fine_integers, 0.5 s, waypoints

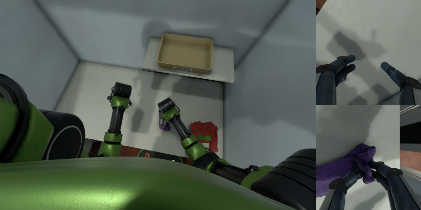R 344 24 57, -43 5 -90, -89 11 43, 2, tips 0 -12 145, 12 7 147, -12 7 147. L 422 283 171, 0 0 -100, 74 67 0, 56, tips 0 37 146, 12 -36 147, -12 -36 147. Base. Camera 90 12 967, 39 7 -92, 19 -98 0
34417,2408,5680,18614,-20954,-4782,174,0,-1195,14547,1152,711,14733,-1151,668,14721,42179,28277,17137,-12747,-28705,-20,5635,0,3716,14571,1152,-3639,14673,-1152,-3620,14658,0,0,0

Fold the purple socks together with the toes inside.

33163,2576,4680,18054,-20618,-5524,0,0,1768,12780,1152,-1783,13376,-1152,-1778,13373,42160,28220,17083,-12747,-28705,-25,5608,0,3780,14581,1152,-3735,14661,-1151,-3626,14643,36,22,3
